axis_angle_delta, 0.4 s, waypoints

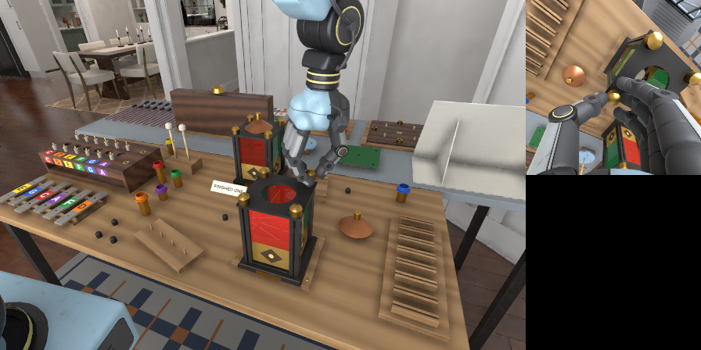R 543 -311 225, -2 5 -100, -42 91 6, 19, tips 0 -21 176, 30 14 177, 0 21 179, -30 11 177. Base. Camera 11 -362 541, 81 25 -53, 27 -96 -4

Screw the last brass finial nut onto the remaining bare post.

position: -0.1 0.0 -0.8; rotation: 0.02 -0.01 1.00 0.3; gripper: 0.4; thumb: 0.0 0.7 -0.2; index: 0.0 0.0 0.0; middle: 0.0 -1.2 -0.4; ring: 0.0 0.0 0.0
base: 0.0 0.0 0.0
